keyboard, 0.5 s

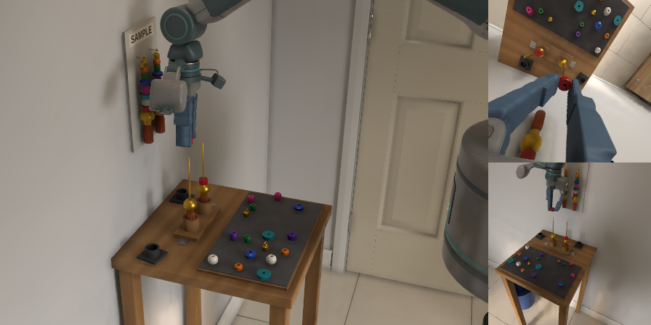R -122 568 1216, -2 100 -9, -15 -9 -98, 19. Base. Camera 1609, 0 45 89, 100 -1 0

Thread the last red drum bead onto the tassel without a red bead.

> f34 x5
